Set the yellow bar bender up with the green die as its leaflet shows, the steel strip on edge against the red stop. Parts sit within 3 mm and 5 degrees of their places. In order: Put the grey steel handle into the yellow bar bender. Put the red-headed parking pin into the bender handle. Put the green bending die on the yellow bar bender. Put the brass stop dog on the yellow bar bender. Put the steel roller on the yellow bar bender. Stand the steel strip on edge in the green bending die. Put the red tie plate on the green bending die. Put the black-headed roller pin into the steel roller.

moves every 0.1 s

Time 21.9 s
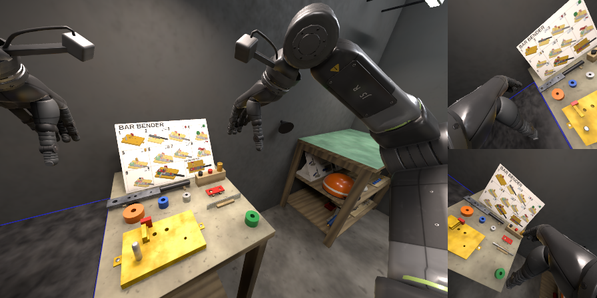C525 R516533339500600500451500587096t515488623i521606624m504606625r487607622l472604602e595526310 L423536318500600500549500413096t515512623i521394624m504394625r487393622l472396602e396521236 E470518

hold
hold
hold
hold
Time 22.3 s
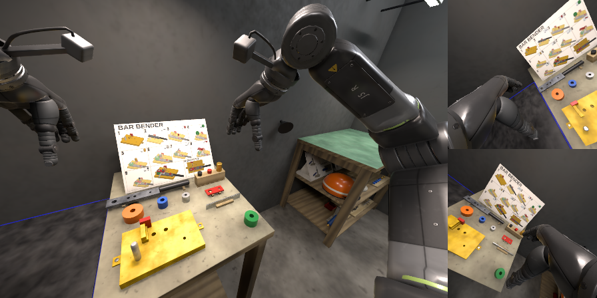C525 R516533339500600500451500587096t515488623i521606624m504606625r487607622l472604602e595526310 L422536319500600500549500413096t515512623i521394624m504394625r487393622l472396602e396521236 E470518

hold
hold
E503506
E515526
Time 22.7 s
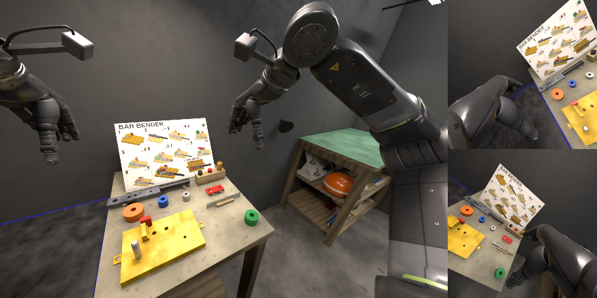C526 R516533339500600500452500588096t515488623i521606624m504606625r487607622l472604602e595526310 L423536319500600500548500412096t515512623i521394624m504394625r487393622l472396602e395521237 E471519

R499499499 E531555
E544577
E545579
E533558
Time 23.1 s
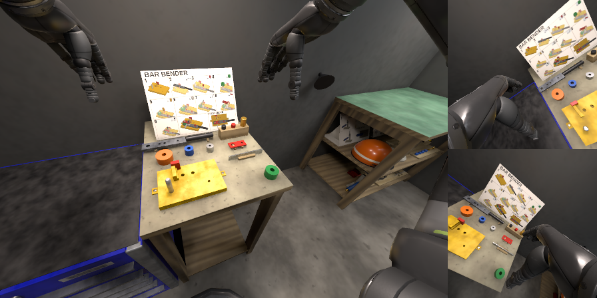C544 R535526337500600500467500594096t515488623i521606624m504606625r487607622l472604602e607519294 L439529333500600500533500406096t515512623i521394624m504394625r487393622l472396602e398514257 E481536

hold
hold
hold
hold
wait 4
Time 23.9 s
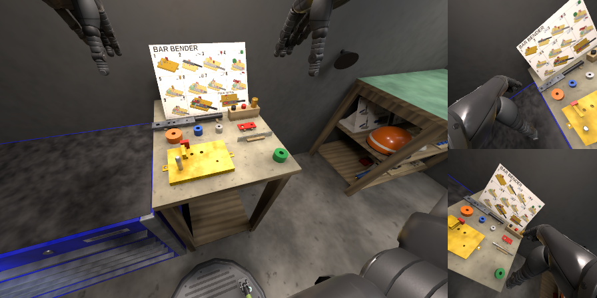C548 R539525336500600500471500596096t515488623i521606624m504606625r487607622l472604602e610517291 L443528336500600500529500404096t515512623i521394624m504394625r487393622l472396602e400513262 E483540

Ri501500500m501500500r500484501l500495502
Ri502500500r500456492l502471507
Ri502500500m502500500r502439465l506443491
Rr503454448l507443463
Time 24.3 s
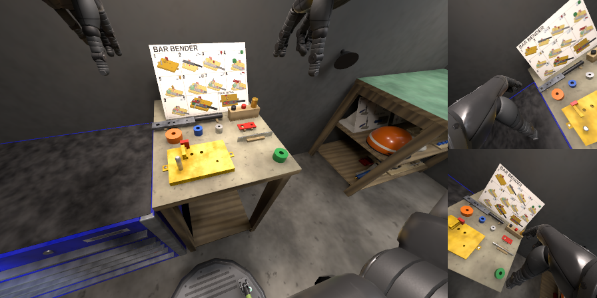C548 R539525336500600500471500596096t515488623i523605624m506606625r489549599l476556602e610517291 L443528336500600500529500404096t515512623i521394624m504394625r487393622l472396602e400513262 E483540

Rl504469455
Rl500493469
Rl500500490
R499499499t500501500i500495501m500498500r500501496l501500495 L499500499t500499500i500501500m500502500r500502500l500501501
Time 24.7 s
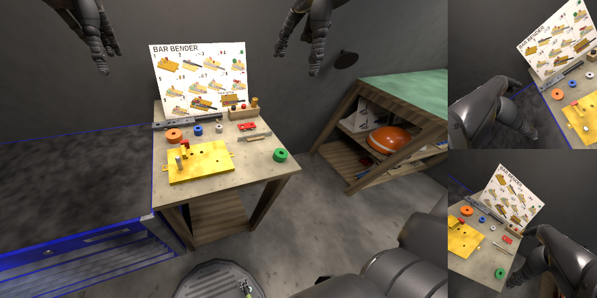C548 R539525336500600500471500596096t515488623i523605624m506606625r490539570l478538562e610517291 L443528336500600500529500404096t515512623i521394624m504394625r487393622l472396602e400513262 E483540

R494505505t500507501i500490501m500493500r500501496 L498505503t500493501i500507501m500507500r500507500l500505503
R487513513t500511501i501486501m500488500 L496512509t500488501i500512501m500512500r500512500l500508504
R479522521t500515501i501488500m500488500 L494521515t500485501i500514501m500512500r500512500l500508504
R475527527501500500500t500512500i500489500m500488500 L493527520501500500500t500487500i500512500m500512500r500512500l501508504
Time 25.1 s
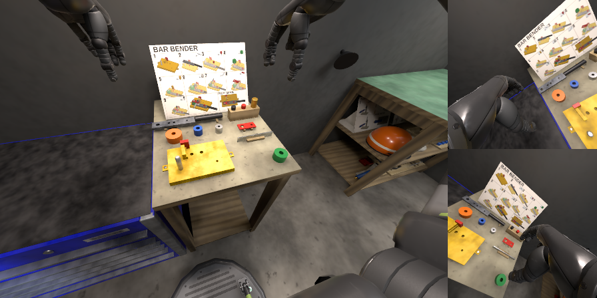C548 R533532343500600500471500596074t515502624i524589626m506593625r490540566l479539559e607518294 L442534341500600500529500404075t515498625i521409626m504407625r488407622l472404607e399515264 E483540

R472530530t500512500i500489500m500488500 L493530522t500493500i500505500m500507500r500506500l501506503
R472530530t500513500i500489500m500488500 L493531523t500490500i500504500r500507500l500508502
R472530530t500506500i500495500m500489500e481503517 L493531522501500500500t500498500i500501500r500501500l500504501
R472530530t500504500i500496500m500495500 L493532523t500497500m500501500r500504500l500503500
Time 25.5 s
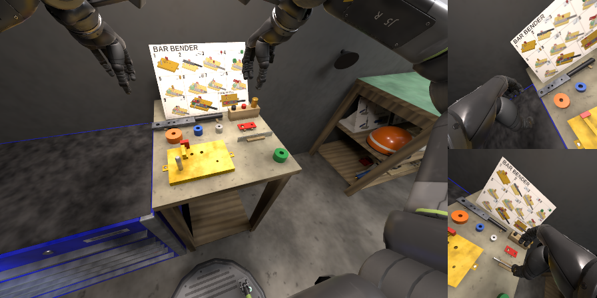C548 R523543355500600500471500596050t515514624i524578626m506580625r490540566l479539559e600520301 L440546350500600500529500404061t515489624i521414626m504412625r488414622l473415610e399523267 E483540

R471531531502500501500t500503500m500497500 L493532523t501483498i500509499m500506499l499499499e503515510
R472532531 L492532524501500500500t499500500i500503500m500504500l499497499e503514509
R472531531t500506499i500496499m500496499r500500499 L492531524t500504500l500501499
R472530531t500501500i500500499m500499500r499500500 L493532523502500500500l499497498
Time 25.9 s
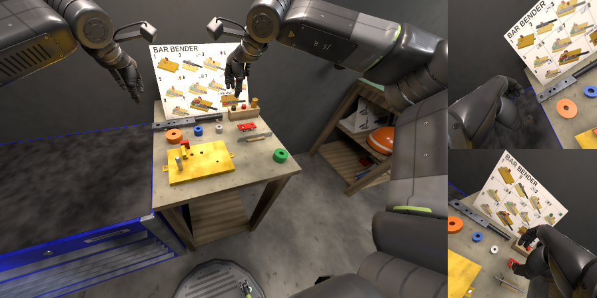C548 R510558370500600501471499596042t515518624i524574625m506575625r490540566l479539559e589523310 L436562362500600501529501404055t515487624i521417626m504416625r488416622l474419611e400529272 E483540

R472531531i500501500r499500500 L493533523t500504500l499496498
R472531531r500500501 L492532524
R472531531502500500500 L493532523l499496498
R472531531 L494532522501500501500l499496498
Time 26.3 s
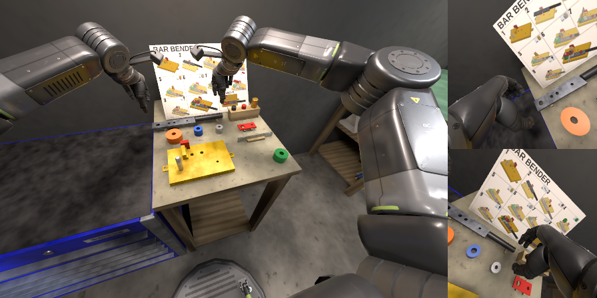C548 R499572383500600502471498596044t515517624i524576625m506576625r490540567l479539559e576528317 L434576372500600502529502404058t515490624i521417626m504416625r488416622l473418611e404538276 E483540

R474530529 L495531518
R476531527 L496530514
R482531520502501501500r500500499 L497526508502500500500e504513505
R488531513 L498523504e501509502
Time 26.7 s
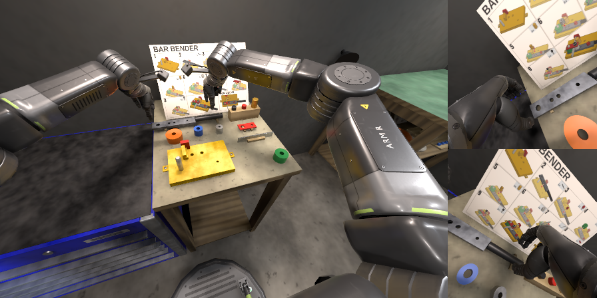C548 R490586394499600502471498596044t515517624i524576625m506576625r490540566l479539559e562536321 L432588377499600503529503404058t515490624i521417626m504416625r488416622l473418611e407544279 E483540

R494525505 L499518501e501509502
R498520501 L500515499
R500511500 L501508499
hold
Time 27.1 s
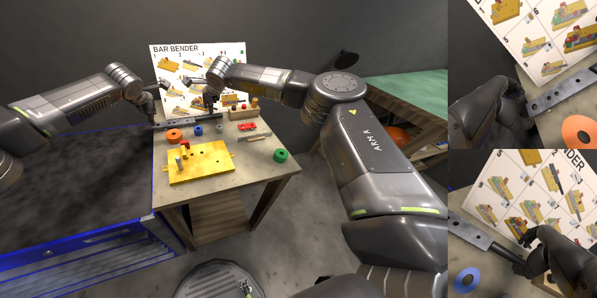C548 R489593395499600503471497596044t515517624i524576625m506576625r490540566l479539559e560541322 L432594378499600503529504404058t515490624i521417626m504416625r488416622l473418611e407547280 E483540

R500499499
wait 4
R500497498 L500498498
L500497497
hold
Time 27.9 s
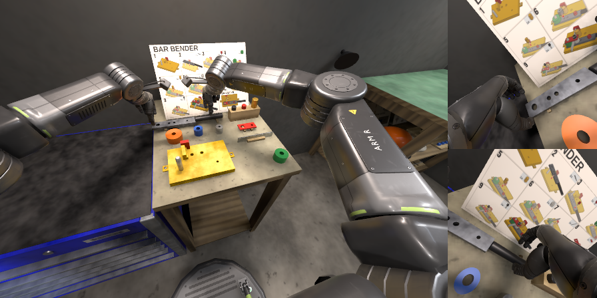C548 R489593395499600503472497596044t515517624i524576625m506576625r490540566l479539559e560540322 L432594378499600504529504404058t515490624i521417626m504416625r488416622l473418611e407547279 E483540

hold
L500499499
Rt500502500i500498500m500498500 Lt500498500i500501500m500502500r500502500l499493498
R501505498t500505500i500495500m500495500 L500505499t500495500i500505500m500505500r500505500l499497498
R502513498t500505500i500495500 L501512499t500495500m500505500r500505500l499498498
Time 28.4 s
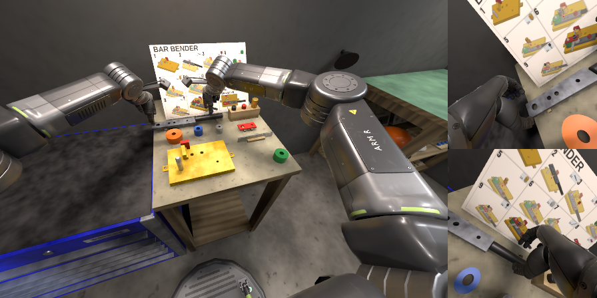C548 R489593395499600503472497596042t515518624i524575625m506575625r490540566l479539559e561541322 L432594378499600504529504404056t515489624i521418626m504417625r488417622l473416610e407548279 E483540

R502518498t500505500i500495500m500495500 L501517499t500495500i500505500m500505500r500505500
R501517499t500504500i500495500m500495500 L501517500t500496500i500505500m500505500r500505500
R501513499t500504500i500495500m500495500 L500514499t500496500i500505500m500505500r500505500l500503500
R500509499t500504500i500495500m500495500 L500510499t500496500i500506500m500505500r500505500l500506500
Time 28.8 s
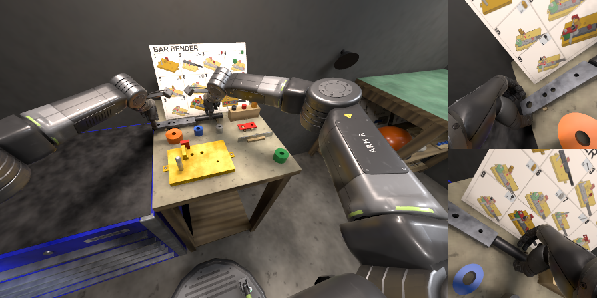C548 R489601394499600503471497596028t515524625i524567625m506567625r490540566l479539559e561544323 L432601378499600503529504404042t515482624i521425626m504425625r488425622l472416609e407551280 E483540

R500505499t500505500i500495500m500495500 L500506498500500500500t500496500i500506500m500505500r500505500
R500503499t500505500i500495500m500495500 L500502499t500501500i500506500m500505500r500505500l500504500
Rt500505500i500499500m501500500 Li500501500m500502500r500505500l500505500
Rt500505499i499497499m500497499 Lt500493499i500504499r500505500l500510500
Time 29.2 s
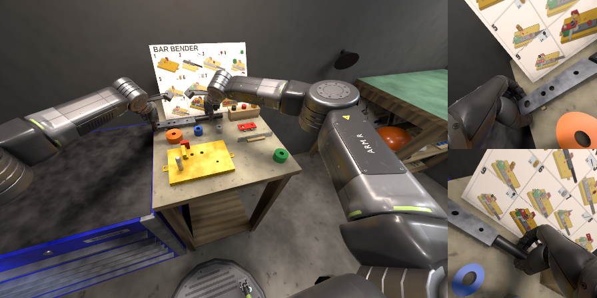C548 R489603395499600503472497596021t515528625i524564626m506564626r490540566l479539559e561545323 L432603378499600503529504404038t515483625i521430626m504429626r488431622l472423609e407552280 E483540

Rt501513496i499494498m500494497r500500498l500501498 Lt501484497i500507498m500502499l500510500
Rt502519494i498490497m499490496r500500497l501500497 Lt501478495i500511497m500505498
Rt502519494r500500497l501500497 Lt501480496
Rt502519494i498489497m499489496r500500497l501501497 L500499499i499513497m500507498r500501500l500502500
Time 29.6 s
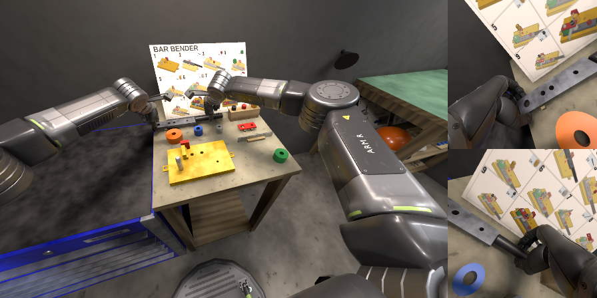C548 R489603395499600503471497596018t515530624i523563625m506563625r490540563l479539557e561545323 L432603378499600503529503404035t515480624i521430625m504429625r488434622l472433609e407553280 E483540

Ri499489497r500500497l501500498 Ll500501500
Rr500500497l500500498 Lr500501500
Rm500490496r500500497l500500498 Lm500506498
hold
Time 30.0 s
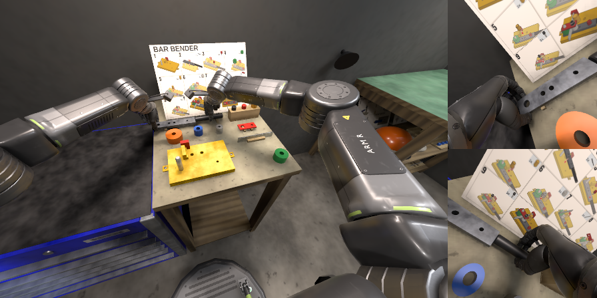C548 R489603395499600503471497596018t515530624i524563625m506563625r490540559l479539553e561545323 L432603378499600503529503404035t515480624i521430625m504430625r488435622l472434609e407552280 E483540

L500498499
R500489498r500501498l500501499 L500489498
R501477497 L501478497
R505466491 L505467491e497482497
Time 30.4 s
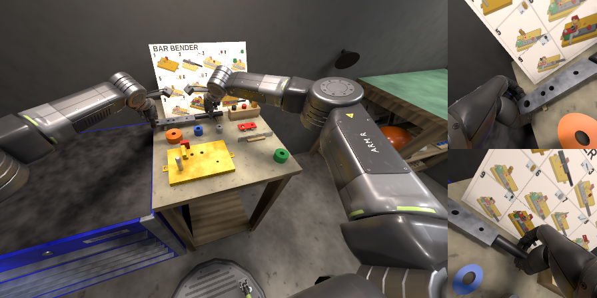C548 R489600394499600503471497596018t515529624i524562626m506563625r490541558l479540552e562543322 L433600377499600503529503404035t515480624i521430626m504430625r488436622l472434609e407551279 E483540

R511462481t501520493r499501499l500501499 L511463481e493479494
R517468471e526480493 L517469471e489482491
R521479466e531484491 L521481466e488490491
R523488463r500502499e534489490 L523489463e488491490
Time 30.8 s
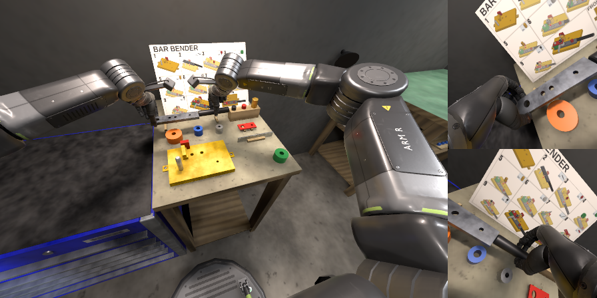C548 R495588384499600504472496596018t515529624i524562626m506563625r490541557l478541551e573535320 L439589368499600504529504404035t515480624i521430626m504430625r488436622l472434609e402543276 E483540

R523491462e533492489 L523491463
R523490463 L522490463
R523489462 L523490462
R523489462 L523490461
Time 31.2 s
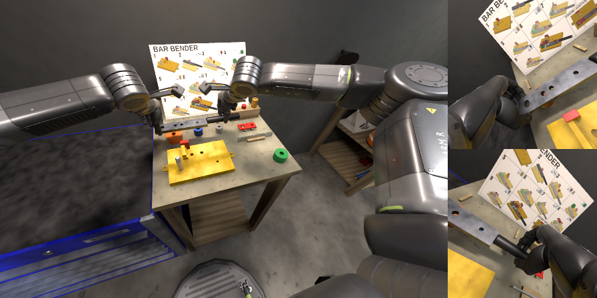C548 R506585367499600504472496596018t515529624i524562626m506563625r490543556l478541551e587533314 L449585350499600504529504404035t515480624i521430626m504430625r488436622l472434609e397540272 E483540

R523489463 L523490462
R523490463 L523491463e500491498
R523490463 L522491463e502490499
R522490463 L522490463e504489500
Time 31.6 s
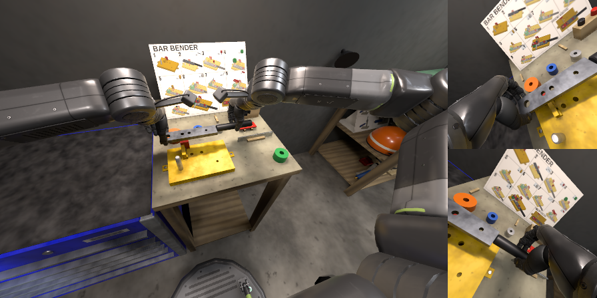C548 R516581352499600504472496596018t515529624i524562626m506563625r490543556l478541551e599532307 L459582335499600504529504404035t515480624i521430626m504430625r488436622l472434609e396536271 E483540

R522489463 L522490462e505490501
R520492466 L520493466e505492502
R517495471 L517496471e508494504
R511502480 L511503480
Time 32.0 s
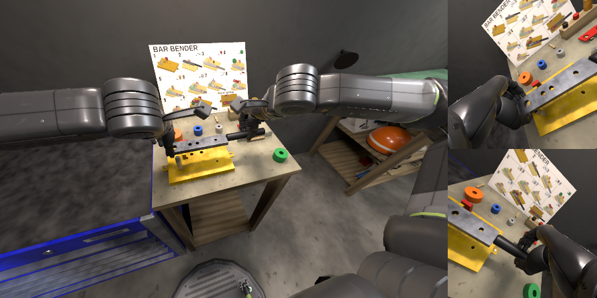C548 R524580339499600504472496596018t515529624i524562626m506563625r490543556l478541551e609533300 L467580323499600504529504404035t515480624i521430626m504430625r488436622l472434609e398533272 E483540

R505509490 L505509490
R501508496 L501509496
R500502498
hold
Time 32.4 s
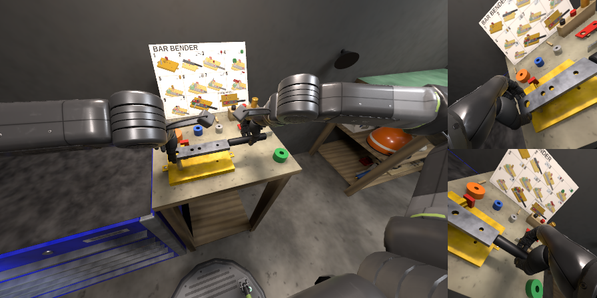C548 R525583338499600503472497596018t515529624i524562626m506563625r490543556l478541551e611535299 L468583321499600503529503404035t515480624i521430626m504430625r488436622l472434609e399534272 E483540

R500497498 L500498498
hold
R499498499 L499499499
R499499500499499499500 L499500499
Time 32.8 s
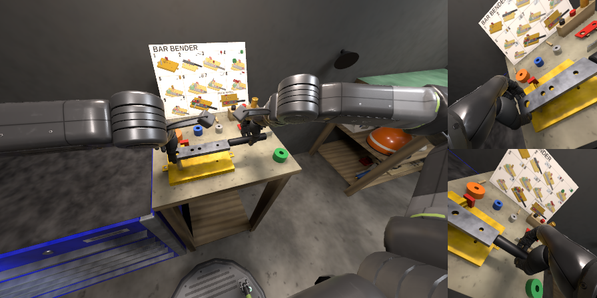C548 R525583338499600503471497596018t515529624i524562626m506563625r490543556l478541551e611535299 L468584321499600503529503404035t515480624i521430626m504430625r488436622l472434609e399534272 E483540

R499501499 L499502498499499500500
R499504499 L499505498
R499506498 L499506498500500500500
R500506498 L499506499
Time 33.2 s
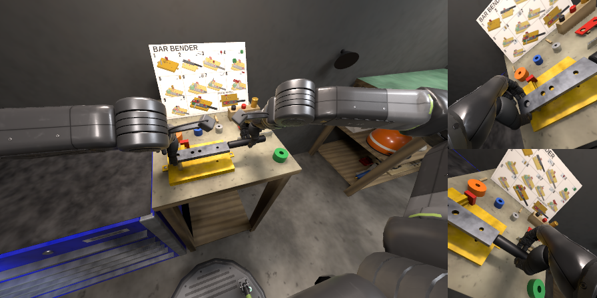C548 R525586338500600502471498596018t515529624i524562626m506563625r490543556l478541551e610536299 L468586321499600502529503404035t515480624i521430626m504430625r488436622l472434609e399536273 E483540

R500508498e500501500 L499509499
R499511499e500501501 L499513498
R499514499 L499515498
R500515499 L499516498
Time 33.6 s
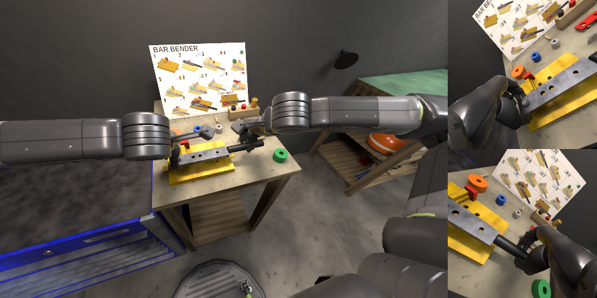C548 R524592338500600502471498596018t515529624i524562626m506563625r490543556l478541551e610537300 L468593321499600502529503404035t515480624i521430626m504430625r488436622l472434609e399539274 E483540

R500516498 L500516498
R500513498 L500514499
R500510498 L499511499
R499507499 L499508498
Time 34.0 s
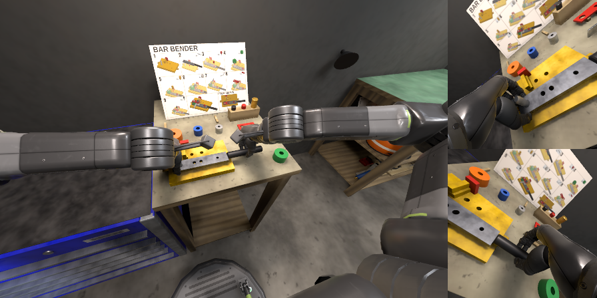C548 R525599338500600502471498596018t515529624i524562626m506563625r490543556l478541551e610540301 L468599321499600502529502404035t515480624i521430626m504430625r488436622l472434609e399543274 E483540

R499504499 L499505498
R500503499 L499504499
Le502499501
hold
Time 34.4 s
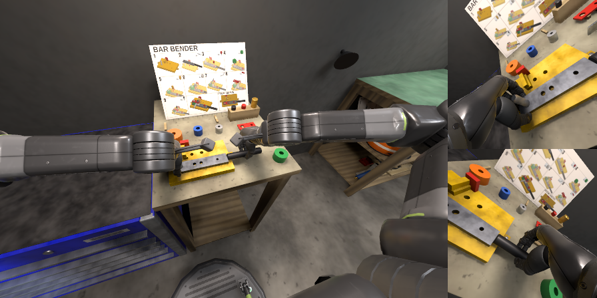C548 R525600338499600502471498596018t515529624i524562626m506563625r490543556l478541551e610541301 L468600321499600502529503404035t515480624i521430626m504430625r488436622l472434609e399544275 E483540

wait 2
R499499499t501512497i499494498m500494498 L499500498t501488498i500507498m500504499
R499498499t500502500i500499500m500499500 Lt500498500i500501500m500501500
R500497498t500499500i500501500m500501500 L499499499t500501500i500499500m500499500r500499500l500499500
R500497498t500499500i500502500m500502500 L499498499t500502500i500499500m500499500r500498500l500498500
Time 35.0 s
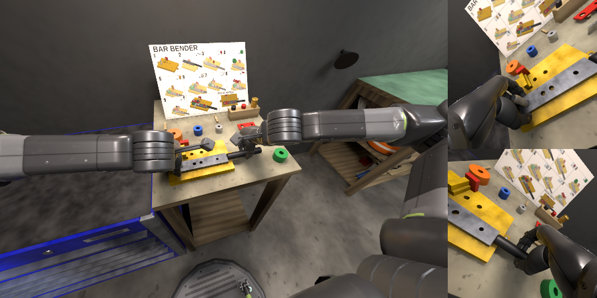C548 R525600338499600502471498596021t516528625i524564626m506564626r490543556l478541551e610541301 L468600321499600502529502404037t515481624i521429626m504428626r488435622l472433609e399544275 E483540

R500496498t500499500i500502500m500502500 L500496498t500502500i500499500m500498500r500497500l500497500
R499493499t500498500i500502500m500502500 L500493498t500503500i500498500m500498500r500497500l500497500
R499484499t500493500i500507500m500507500r500499502l500499502 L499484498t500506500i500491500m500493500r500490500l500490500
R499475502500501500500t500489500i500511500m500511500r500497504l501497503 L497474497t500510500i500486500m500488500r500484500l500482500
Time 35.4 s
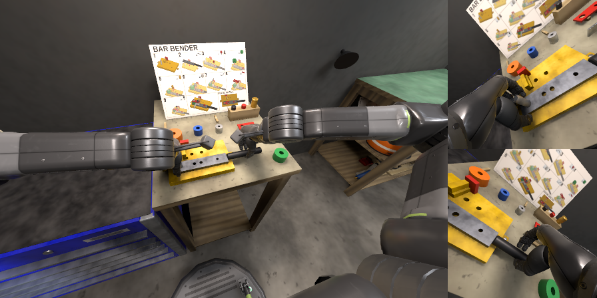C548 R525598338500600502471498596025t515526625i524566626m506566626r490543556l478541551e610540301 L468599321499600502529502404042t515483624i521426626m504426626r488432622l472430609e399542274 E483540

R500469514500503500500t500492500r500498506l501498505e497486499 L492465492t500514500i500484500m500484500r500479500l500483500e491480489
R501470527500504500500r500499504e493486502 L485461486t500516500i500484500m500483500r500479500l501485498e486479483
R501478539500505500500l500500503e490490506 L477462480t500517499i500484499m500483499r500481500l501488496e478480475
R501487545500505500500r500500502e486495510 L471467475499500499500t500515498i500486498m500485499r500485500l501489495
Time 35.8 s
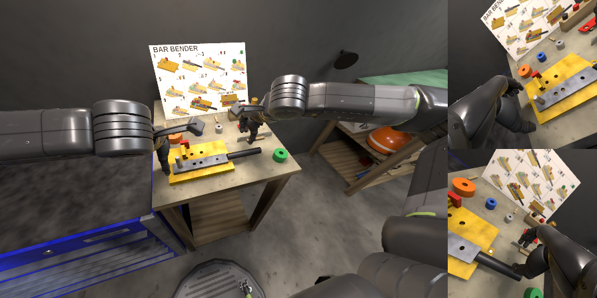C548 R525586349499600502476498597045t515517625i524576626m506576626r490540562l479539557e608535302 L462583316499600503529503404085t515503624i521403626m504404626r488403622l473407608e393534268 E483540

R502491549500505500500r500500502l500500502e484497512 L468469473r500490499l500492496
R502492549500505500500r500500502e483496512 L468470472l499493496
R503491549500506500500r500500502l500500502 L468469471
R503492549500506500500r500500502 L468470471499500500500
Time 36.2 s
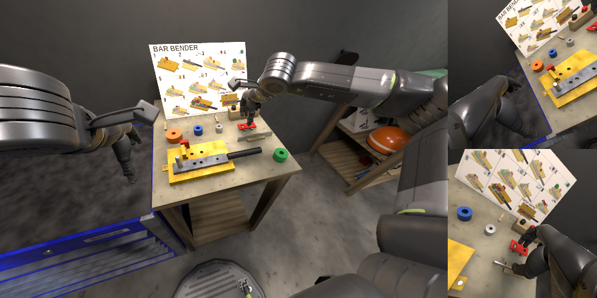C548 R526583367500600501482499598045t515516625i524576626m506577626r490540564l478539558e601533307 L451572306500600502529502404096t515512623i521395624m504394625r488394621l473400604e382530252 E483540

R502491549501506500500 L468469472
R502492548501505500500 L469470472
R502492548501505500500 L470471472499500500500
R502493544501505500500 L472473475
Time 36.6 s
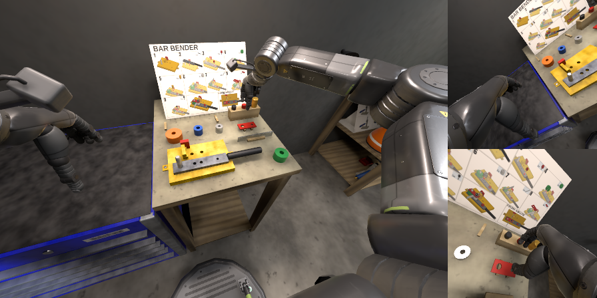C548 R528580388500600500490500600045t515516625i524577626m506577626r490540566l478539560e590533313 L438559295500600502529502404096t515513623i521394624m504394625r488393621l473399604e374530235 E483540

R502496539500505500500 L475476478e491500467
R502499532500504500500 L479482481499500500500
R501505519 L487496487
R501511509501502499500 L493506493
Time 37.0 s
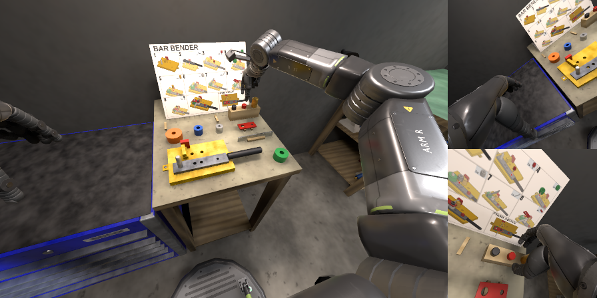C548 R528580404499600499496500600045t515516625i524577626m506577626r490540566l478539560e580535318 L427551286501600501529501404096t515513623i521394624m504394625r488393621l473399604e371531223 E483540

R501509502501501499500 L498508497
R501503500
hold
hold
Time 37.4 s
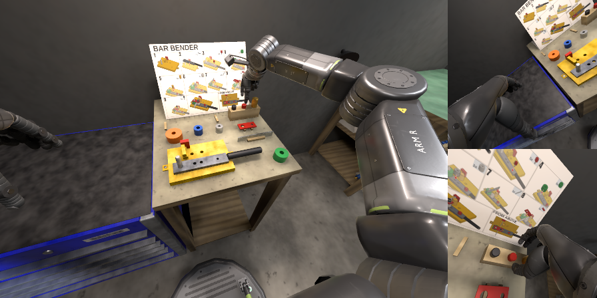C548 R528582405500600500497500600045t515516625i524577626m506577626r490540566l478539560e579536318 L427554285501600501529500404096t515513623i521394624m504394625r488393621l473399604e370532222 E483540

hold
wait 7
R501506499t500503500i500497500m500497500
R501514499500500501500t500506500i500494500m500494500
R501518498i500494500m500494500
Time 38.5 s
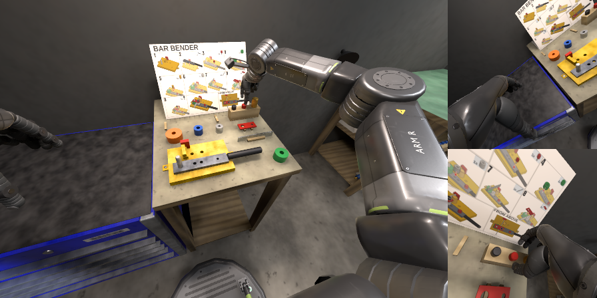C548 R529585405500600500497500600040t515519625i524574626m506574626r490540566l478539560e580537318 L427554285501600501529500404096t515513623i521394624m504394625r488393621l473398604e370532222 E483540

R501516499t500506499i500493499m500494499
R500513499t500505499i500493499m500494499
R500510499t500504500i500494500m500494500
R500505499t499503500i499496500m500495500
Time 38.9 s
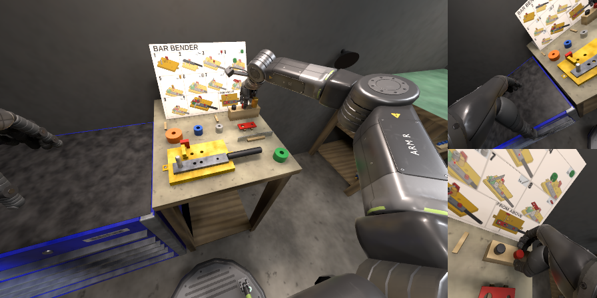C548 R529591404500600500497500600025t516525624i524565625m506566625r490540566l478539560e581540319 L427554285501600501529500404096t515513623i521394624m504394625r488393621l473398603e370532222 E483540

Rt499503500i499496500m500495500
Rt500504500i500495500m500495500
Rt500504500m500495500
Rt500499500i500495500m500499500
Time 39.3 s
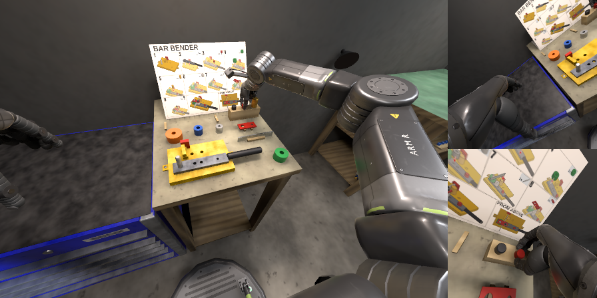C548 R529592404500600500497500600017t515528624i524560626m507561626r490540566l478539560e581540319 L427554285501600501529500404096t515513623i521394624m504394625r488393621l473398603e370532222 E483540

Rt500502499i500499499m500498499
Rt501507498i499498499m500497498r500500499l501500499
Rt501512498i499497499m500495498r500500497l501501497
Rt501509498m500496498
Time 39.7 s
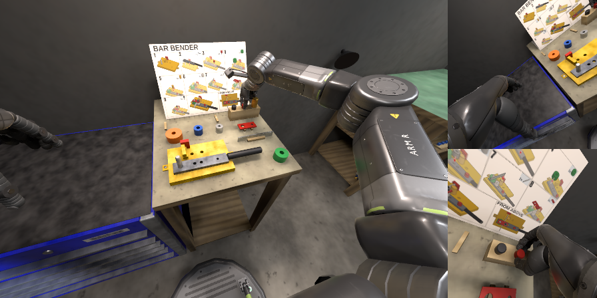C548 R529592404500600500497500600016t515529624i524560625m507560625r490540565l479539559e581540319 L427554285501600501529500404096t515513623i521394624m504394625r488393621l472397603e370532222 E483540

R501499499r500500497l501500497
Ri499495498r500500497l501500498
Rl500500498
Rt500508498r500500497l500500498
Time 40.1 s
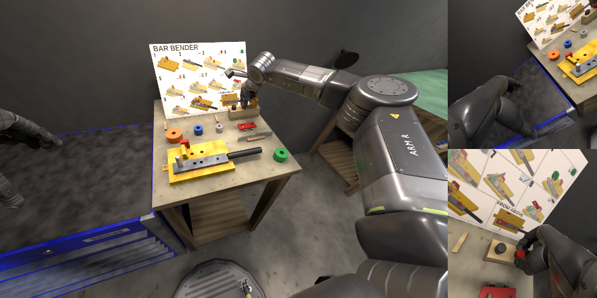C548 R529592404500600500497500600016t515529624i524559625m507560625r490540561l479539555e581540319 L427554285501600501529500404096t515513623i521394624m504394625r488393621l472397603e370532222 E483540

Rl500500498
Rm499496499r500501497l500501498
Ri499496499l500501498
hold
R500491499r500501498l500501499
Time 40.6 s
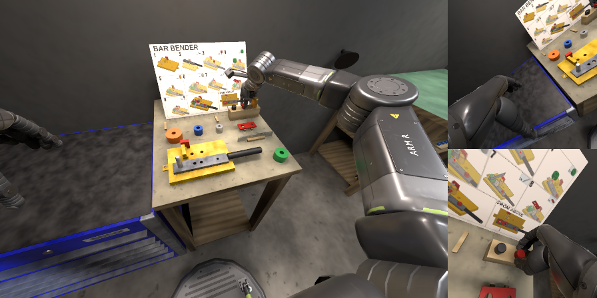C548 R529592404500600500497500600016t515529624i523560625m506560625r490541557l479540552e581540319 L427554285501600501529500404096t515513623i521394624m504394625r488393621l472397603e370532222 E483540

R500479499
R497472490
R492474476r499501499l500501499e509483493
R487482463e514484491
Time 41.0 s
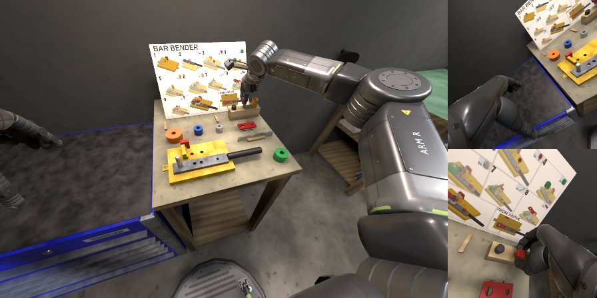C548 R528585402499600500497500600016t515529624i523560625m506560625r490542556l478541551e582535317 L427554285501600501529500404096t515513623i521394624m504394625r488393621l472397603e370532222 E483540

R483491455e514488492
R481499450t501510498m500495498e513492492
R481500451t501511497i499495498
R482501451
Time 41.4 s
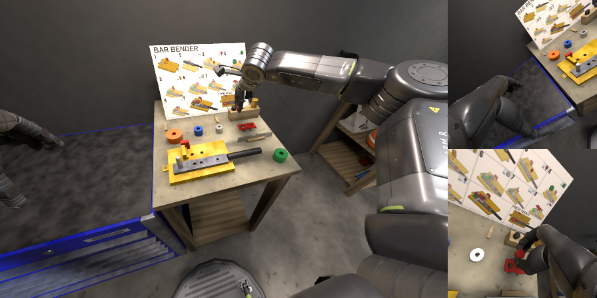C548 R520582384500600501497499600015t515530624i523560625m506560625r490543556l478542551e588532314 L426554286501600501529500404096t515513623i521394624m504394625r488393621l472397603e370533222 E483540

R482500451
R481499450t500510497
R481499450
R481500449
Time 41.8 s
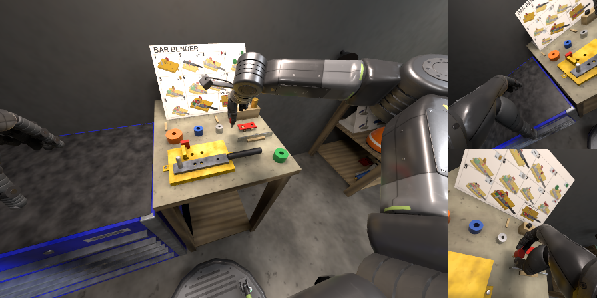C548 R511582361499600501497499600015t515530624i523560625m506560625r490543556l478542551e589529313 L426554286501600501529500404096t515513623i521394624m504394625r488393621l472397603e370533222 E483540

R481500451e488489501
R481499451e485486501
R482500452
R484503458
